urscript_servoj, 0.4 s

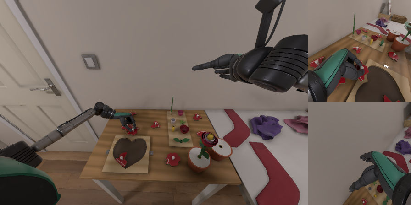R joints 83 49 -61 130 -147 83 -36, 517 -64 456, 63 67 -39, 71 -70 -6, 96, tips 15 -12 123, 21 106 124, 4 106 125, -13 107 122, -28 104 102. L joints 28 54 -31 76 114 -67 -26, 463 260 75, -36 -59 -72, -86 52 1, 3, tips 15 -33 125, 16 -58 125, 7 -44 67, -10 -42 59, -22 -41 53. Torso joints 311. Camera 113 23 580, 76 21 -61, 26 -97 -2
servoj([1.4474, 0.8499, -1.0674, 2.2697, -2.5627, 1.4477, -0.6318]) # right
rq_move(0) # right
set_thumb([0.015, -0.012, 0.123]) # right
set_index([0.021, 0.106, 0.124]) # right
set_middle([0.004, 0.106, 0.125]) # right
set_ring([-0.013, 0.107, 0.122]) # right
set_little([-0.028, 0.104, 0.102]) # right
servoj([0.4880, 0.9349, -0.5472, 1.3240, 1.9849, -1.1667, -0.4575]) # left
rq_move(248) # left
set_thumb([0.015, -0.033, 0.125]) # left
set_index([0.016, -0.058, 0.125]) # left
set_middle([0.007, -0.044, 0.067]) # left
set_ring([-0.010, -0.042, 0.059]) # left
set_little([-0.022, -0.041, 0.053]) # left
set_torso([0.311])

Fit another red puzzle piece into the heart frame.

servoj([0.6611, 0.8027, -0.6407, 1.1721, 1.9214, -1.4387, -0.6196]) # left
rq_move(254) # left
set_thumb([0.017, -0.040, 0.123]) # left
set_index([0.017, -0.052, 0.124]) # left
set_ring([-0.011, -0.042, 0.059]) # left
set_little([-0.021, -0.041, 0.054]) # left
